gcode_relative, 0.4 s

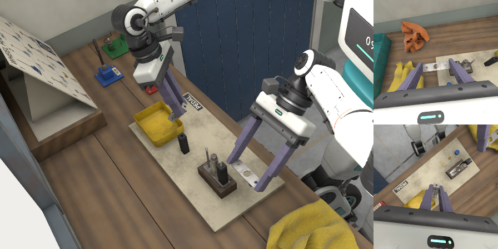R 554 -143 172, -23 15 -96, 49 87 1, 18. L 468 90 153, 66 22 -72, 32 -95 0, 82. Camera 635 570 876, -8 -67 -73, -95 27 -14

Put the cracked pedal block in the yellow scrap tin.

T1 G91 G1 X25.9 Y-56.9 Z-30.8 A-12.2 B-22.3 C27.5 S0.2
T2 G91 G1 X0.0 Y0.0 Z0.0 A0.0 B0.0 C0.0 S72.2
